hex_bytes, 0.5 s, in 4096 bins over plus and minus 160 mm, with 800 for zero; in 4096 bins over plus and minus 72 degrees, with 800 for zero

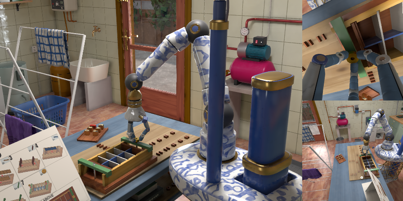R -81 676 1445, 0 100 -2, -100 0 2, 19, tips 0 -18 145, 15 9 146, -12 11 145. Base. Camera 785, -1 33 94, 100 2 0

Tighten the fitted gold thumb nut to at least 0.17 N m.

7FA80081980380281BF8980080080081180880B7E17D480A800800800
